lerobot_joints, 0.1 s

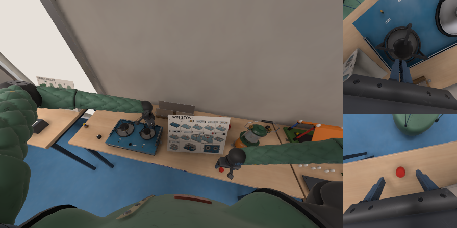R joints 62 75 -121 132 -142 58 -89, 343 -369 50, 0 0 -100, 25 97 0, 84. L joints 82 38 -115 110 72 -64 17, 651 120 136, 0 0 -100, 87 49 0, 5. Torso joints 884. Base. Head -4 49. Camera 141 -8 860, 65 -4 -75, -7 -100 0
{"right_j1.pos": 61.9, "right_j2.pos": 74.5, "right_j3.pos": -120.9, "right_j4.pos": 132.4, "right_j5.pos": -142.0, "right_j6.pos": 57.5, "right_j7.pos": -89.4, "right_grip.pos": 77, "left_j1.pos": 81.9, "left_j2.pos": 38.1, "left_j3.pos": -115.1, "left_j4.pos": 109.9, "left_j5.pos": 71.7, "left_j6.pos": -64.1, "left_j7.pos": 16.7, "left_grip.pos": 5, "t1.pos": 883.6, "forward.pos": 0.0, "left.pos": 0.0, "turn_left.pos": 0.0, "pan.pos": -3.9, "tilt.pos": 48.6}

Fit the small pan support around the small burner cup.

{"right_j1.pos": 61.9, "right_j2.pos": 74.6, "right_j3.pos": -120.9, "right_j4.pos": 132.4, "right_j5.pos": -142.0, "right_j6.pos": 57.5, "right_j7.pos": -89.4, "right_grip.pos": 77, "left_j1.pos": 81.8, "left_j2.pos": 38.1, "left_j3.pos": -115.2, "left_j4.pos": 109.8, "left_j5.pos": 72.0, "left_j6.pos": -64.1, "left_j7.pos": 16.1, "left_grip.pos": 0, "t1.pos": 883.6, "forward.pos": 0.0, "left.pos": 0.0, "turn_left.pos": 0.0, "pan.pos": -3.9, "tilt.pos": 48.5}
